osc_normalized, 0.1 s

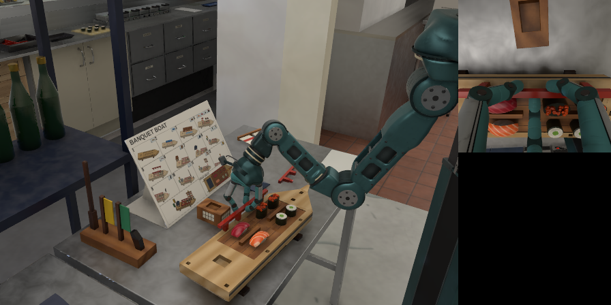R 506 -86 107, 3 -2 -100, -94 -35 -2, 28, tips 0 -29 153, 25 14 153, -9 5 152. Base. Camera 607 962 831, -4 -89 -46, -100 4 2

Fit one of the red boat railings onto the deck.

[0.000, 0.000, -0.009, 0.000, 0.000, 0.000, 0.82, 0.000, 0.000, 0.000, 0.000, 0.000, 0.000, 0.000, 0.000, 0.000, 0.000, 0.000, 0.000]
